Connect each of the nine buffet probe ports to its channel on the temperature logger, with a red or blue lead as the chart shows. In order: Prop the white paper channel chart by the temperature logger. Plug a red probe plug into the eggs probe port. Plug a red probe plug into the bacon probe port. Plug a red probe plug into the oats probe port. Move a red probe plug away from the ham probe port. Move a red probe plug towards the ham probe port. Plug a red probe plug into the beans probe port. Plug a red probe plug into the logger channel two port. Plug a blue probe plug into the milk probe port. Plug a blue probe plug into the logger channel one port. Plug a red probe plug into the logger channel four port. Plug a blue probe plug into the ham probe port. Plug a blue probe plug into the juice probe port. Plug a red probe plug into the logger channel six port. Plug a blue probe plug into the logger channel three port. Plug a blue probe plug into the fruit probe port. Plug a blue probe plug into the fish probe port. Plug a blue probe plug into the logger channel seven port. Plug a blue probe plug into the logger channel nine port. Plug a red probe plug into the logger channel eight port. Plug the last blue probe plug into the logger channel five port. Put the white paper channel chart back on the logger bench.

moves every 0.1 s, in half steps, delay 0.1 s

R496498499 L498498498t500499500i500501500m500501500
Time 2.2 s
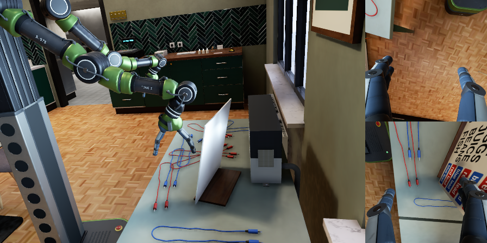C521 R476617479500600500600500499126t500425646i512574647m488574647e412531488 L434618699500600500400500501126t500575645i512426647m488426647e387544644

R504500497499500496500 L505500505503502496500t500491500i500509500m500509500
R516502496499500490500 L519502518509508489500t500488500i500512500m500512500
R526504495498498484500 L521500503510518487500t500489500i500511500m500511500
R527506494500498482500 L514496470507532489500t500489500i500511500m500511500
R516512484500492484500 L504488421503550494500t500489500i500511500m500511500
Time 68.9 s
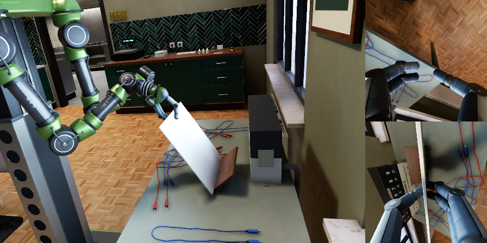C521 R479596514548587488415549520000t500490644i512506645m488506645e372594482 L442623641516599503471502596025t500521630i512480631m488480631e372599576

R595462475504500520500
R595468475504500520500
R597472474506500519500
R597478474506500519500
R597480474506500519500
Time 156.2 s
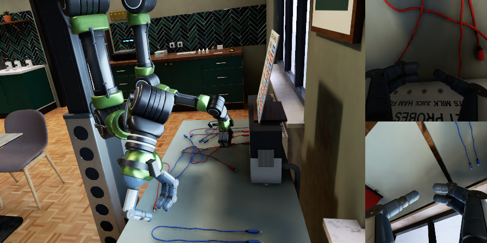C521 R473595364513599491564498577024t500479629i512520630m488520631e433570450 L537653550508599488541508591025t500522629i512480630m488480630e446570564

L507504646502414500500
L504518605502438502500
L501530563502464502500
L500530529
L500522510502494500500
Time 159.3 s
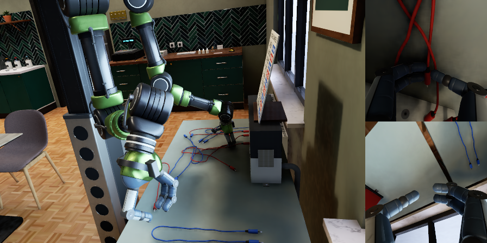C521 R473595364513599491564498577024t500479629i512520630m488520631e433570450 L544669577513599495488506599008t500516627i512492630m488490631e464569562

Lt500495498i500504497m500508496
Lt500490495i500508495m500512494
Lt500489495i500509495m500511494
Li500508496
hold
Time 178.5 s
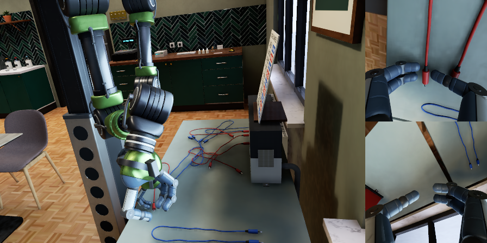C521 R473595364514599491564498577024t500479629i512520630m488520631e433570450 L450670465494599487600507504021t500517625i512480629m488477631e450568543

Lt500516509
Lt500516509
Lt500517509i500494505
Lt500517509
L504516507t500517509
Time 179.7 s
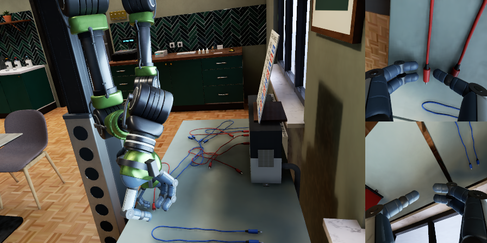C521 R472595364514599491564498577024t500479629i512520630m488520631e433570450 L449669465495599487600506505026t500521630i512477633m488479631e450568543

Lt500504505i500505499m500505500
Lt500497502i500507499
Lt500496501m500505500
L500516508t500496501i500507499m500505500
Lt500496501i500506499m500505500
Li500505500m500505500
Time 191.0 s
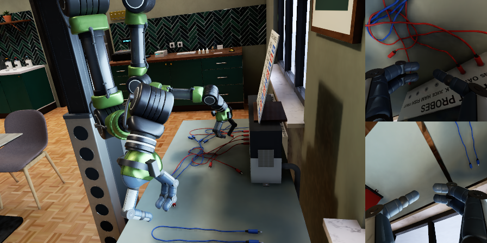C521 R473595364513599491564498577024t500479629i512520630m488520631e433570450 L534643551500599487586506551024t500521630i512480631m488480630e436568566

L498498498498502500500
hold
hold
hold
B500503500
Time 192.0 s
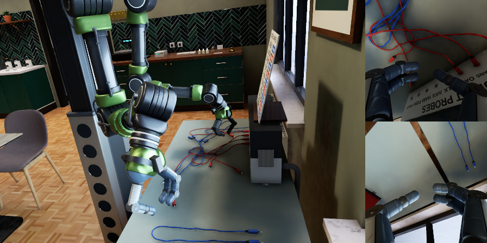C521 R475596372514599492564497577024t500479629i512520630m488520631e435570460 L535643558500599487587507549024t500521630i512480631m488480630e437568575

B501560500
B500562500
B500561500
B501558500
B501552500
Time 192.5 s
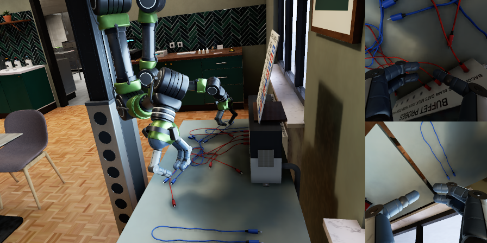C521 R482595405513599491564498577024t500479629i512520630m488520631e442570491 L543643591500599486587507549024t500521630i512480631m488480630e444568606

B500543500
B500532500
B500520500
B500508500
hold
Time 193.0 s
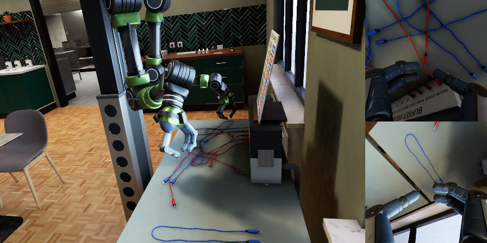C521 R487594427513599491564499577024t500479629i512520630m488520631e447570512 L547643613500599485587507549024t500521630i512480631m488480630e449568627

hold
hold
hold
hold
L495532507 B500500500
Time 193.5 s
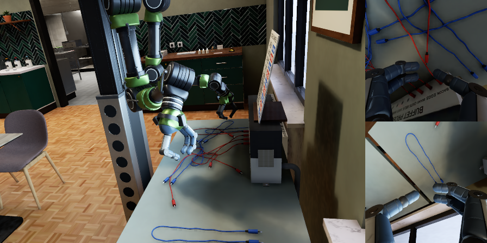C521 R486595425513599492564498577024t500479629i512520630m488520631e447570512 L547643611500599486587507549024t500521630i512480631m488480630e449568627

L493562506
L491578504
L490574502
L493556504
L495536503
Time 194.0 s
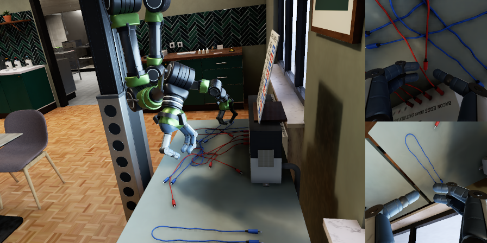C521 R486595426513599491564498577024t500479629i512520630m488520631e447570512 L546653612500599486587507549024t500521630i512480631m488480630e451569627

L497520503
hold
hold
hold
hold
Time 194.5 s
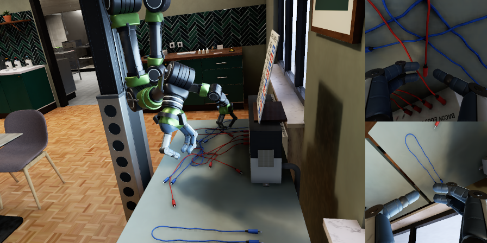C521 R486595426513599491564498577024t500479629i512520630m488520631e447570512 L546658613500599486587507549024t500521630i512480631m488480630e452569626

L491522514500494500500
L485542526498490500500
L484554528498488500500
L488550519
L497538505
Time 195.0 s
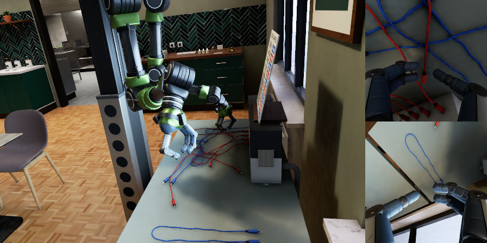C521 R486595426513599491564498577024t500479629i512520630m488520631e447570512 L544665616500599485584508553024t500521630i512480631m488480630e453569625

L502526491
L508514478
L512506471
L514502468t500501500
L516502468
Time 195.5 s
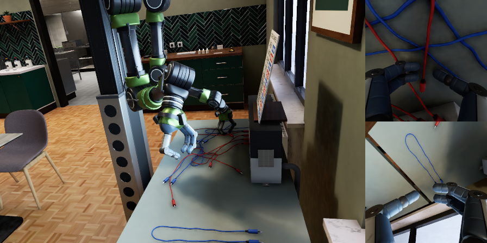C521 R486595426513599491564498577024t500479629i512520630m488520631e447570512 L545669614500599485584508554024t500520629i512480631m488480630e456569625

L514504468
L512506471
L506512480t500502501
L500518492t500502502
L496518499t500503503
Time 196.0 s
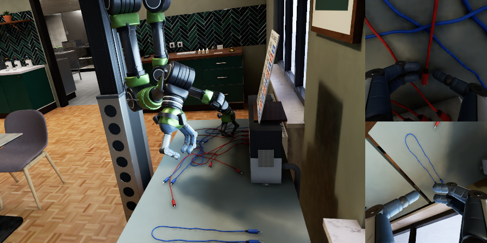C521 R486595426513599491564498577024t500479629i512520630m488520631e447570512 L548669608501599486584507554023t500520628i512480631m488480630e460570625

hold
Lt500505504
hold
Lt500506505
Lt500506506
Lt500499503i500504500m500505500
L494516501498500502500
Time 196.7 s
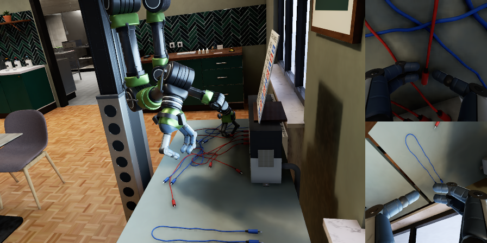C521 R486595426514599491564498577024t500479629i512520630m488520631e447570512 L548669607502599486584506554022t500519627i512480630m488480630e461570625

Lt500498502i500505500
Lt500498503i500504501m500505501
Li500504501m500505500
Lt500499503i500504501m500505500
Lt500503503i500504501m500501499
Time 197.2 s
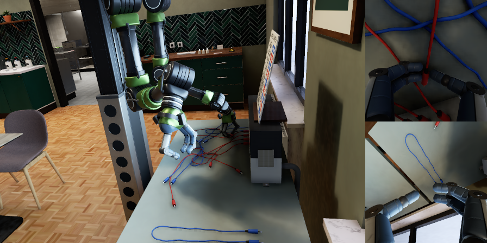C521 R486595426513599491564498577024t500479629i512520630m488520631e447570512 L548670607502599486584506554011t500514627i512486629m488486631e461570625

hold
Li500504502
Li500499501
Lt500497500i500502499m500505498
Lt500492497i500505497m500509496
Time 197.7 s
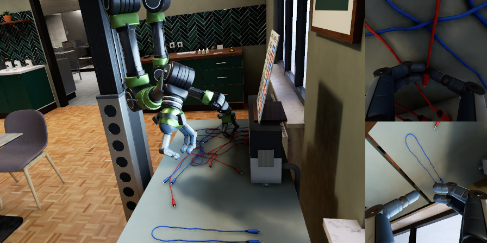C521 R486595425514599491564498577024t500479629i512520630m488520631e447570512 L548670607501599486584506554009t500514627i512491629m488487630e461570625

Lt500489494i500508496m500511494
Lt500490495
Li500508497
Lm500510495
hold
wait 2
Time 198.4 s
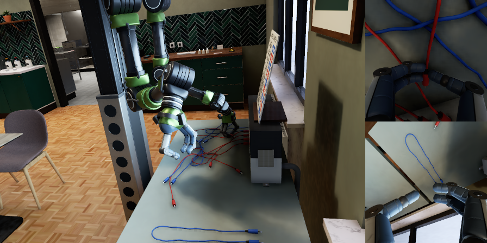C521 R486595425513599491564498577024t500479629i512520630m488520631e447570512 L548670607501599486584507554005t500512625i512491628m488489630e461570625

L495508503
L495506503
L495504503
L495502503
L495498503
L495494503
L495490505
L495486513t500492496i500507497m500509495
L491480526t500494498i500505498m500507497
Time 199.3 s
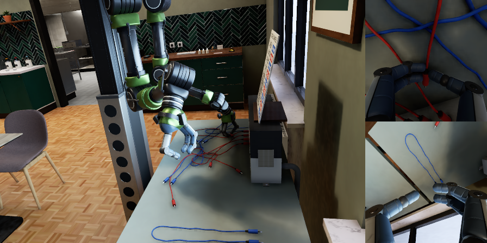C521 R487595426513599491564498577024t500479629i512520630m488520631e447570512 L548669608500599486584507554005t500512626i512491629m488489630e460570625

L489468533
L486456532i500506497m500508496
L487446527t500493497
L487444517500498500500
L495440497502488500500
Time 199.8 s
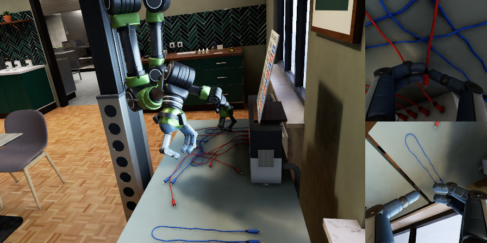C521 R486595426513599491564498577024t500479629i512520630m488520631e447570512 L546662613501599485584507554006t500512627i512491629m488489630e454569626

L501438475502474500500
L507422447502454500500
L511404426504438499500
L514388413503426497500t500492496i500507497m500509496
L513382407504422499500t500491495i500508496m500510495
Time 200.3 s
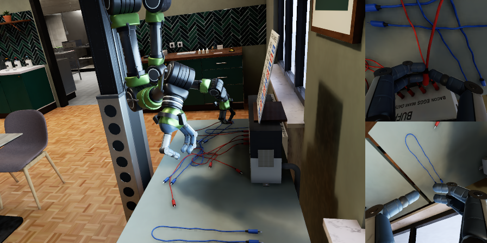C521 R486595426513599491564498577024t500479629i512520630m488520631e447570512 L547647605504599488567506574006t500512627i512491629m488489630e453569628

L512388412504426499500t500489494i500509495m500511494
L513402419502434500500t500489493i500510494m500512493
L522440440502454502500
L533478462500472502500t500489493
L537506480t500490494i500509495m500511494
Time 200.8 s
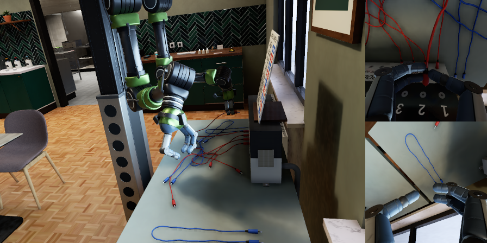C521 R486595425513599491564498577024t500479629i512520630m488520631e447570512 L551628589510599494528503596005t500512627i512491629m488489631e468570623

L534516489t500493497i500507497m500508496
L525514495
L516510499
L508506500t500492496m500509495
hold
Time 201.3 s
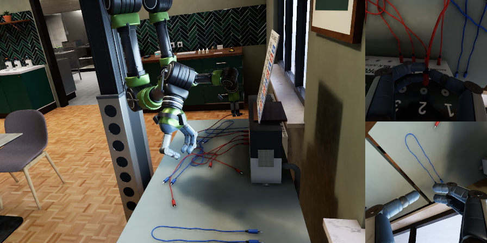C521 R486595426513599491564498577024t500479629i512520630m488520631e447570512 L556630587509599494525504597005t500512627i512491630m488489631e473570620

hold
L500500500
hold
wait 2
L508500498
L517502494500500502500
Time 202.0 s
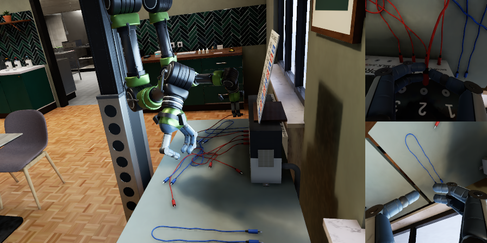C521 R486595426513599491564498577024t500479629i512520630m488520631e447570512 L557631587509599494525504597005t500512627i512491630m488489631e474570619

L523502493
L523502495
L522500495
L520498496
L518496496t500491495i500508496
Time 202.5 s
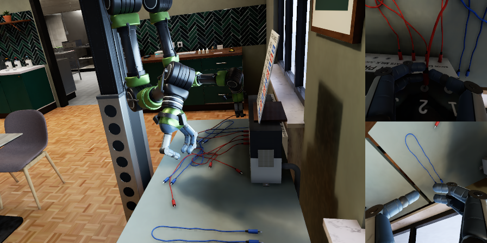C521 R486595426513599491564498577024t500479629i512520630m488520631e447570512 L561632586508600494525504597005t500512627i512491630m488489631e478569617

Lt500490494i500509495m500511494
Lt500489493i500510494
Lt500488493m500512493
hold
hold
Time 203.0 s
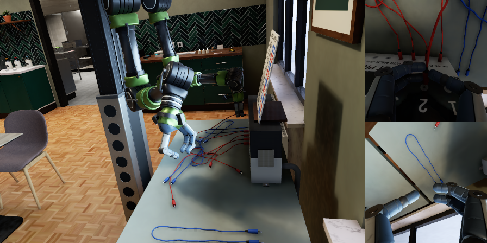C521 R486595426514599491564498577024t500479629i512520630m488520631e447570512 L561631586508599494525504597005t500512627i512491630m488489631e479569617

L504496499
L492496502
L484496503
L477496505
L477496507t500492496i500507496m500509495
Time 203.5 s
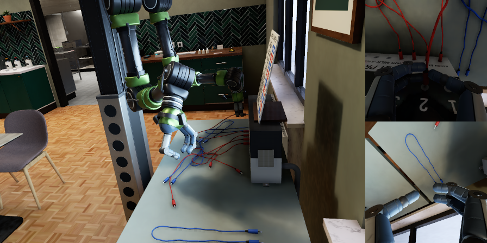C521 R487595425513599491564498577024t500479629i512520630m488520631e447570512 L560631586509599494525504597005t500512627i512491630m488489631e477569617

L481496506
hold
Lt500492496
hold
L498500500
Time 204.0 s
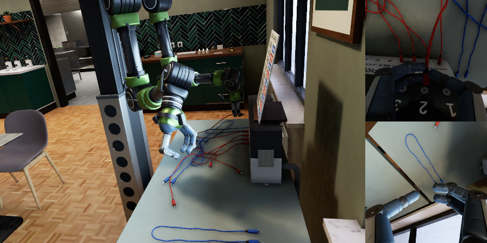C521 R486595426514599491564498577024t500479629i512520630m488520631e447570512 L557631587509599494525504597005t500512627i512491630m488489631e475570619

hold
hold
hold
L502500502499500494500
L506502499498500490500
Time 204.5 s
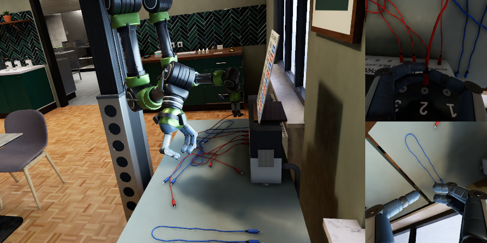C521 R486595426513599491564498577024t500479629i512520630m488520631e447570512 L557631586509599494525504597005t500512628i512491630m488489631e475570619

L510504498497498486500
L512504497497498486500
L514502499
L514500499
L518498498
